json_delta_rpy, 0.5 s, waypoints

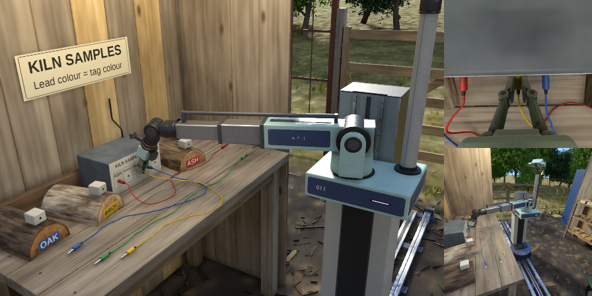R 274 -828 933, 1 -46 -89, -100 -2 0, 13. Base. Camera 1427 409 1680, -76 -53 -37, -56 83 -4

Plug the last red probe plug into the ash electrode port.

{"arm": {"position": {"x": -0.5, "y": 3.2, "z": 4.6}, "grip": 0.35}}
